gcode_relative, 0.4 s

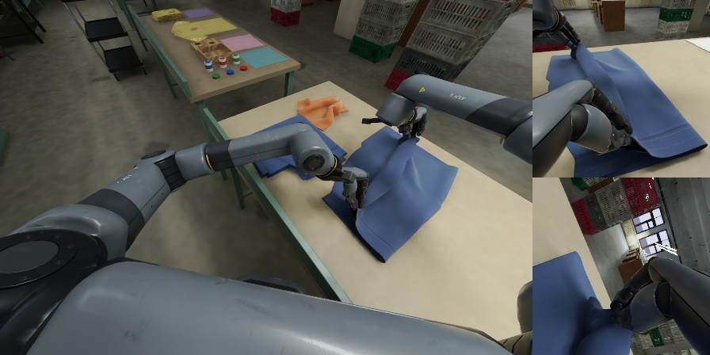R 706 -413 868, -2 -58 -82, 84 -46 30, 0, tips 16 37 124, 24 52 125, 6 52 126, -13 48 121. L 382 -193 868, -42 -39 -82, -71 70 3, 0, tips 15 -39 124, 24 -48 124, 6 -52 126, -13 -48 121. Base. Head 10 55. Camera 122 12 1304, 57 10 -82, 17 -99 0

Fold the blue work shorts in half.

T1 G91 G1 X20.3 Y20.5 Z-16.8 A-8.8 B5.1 C-0.2 S0.0
T2 G91 G1 X11.7 Y12.1 Z-12.5 A-4.3 B6.4 C1.0 S0.0
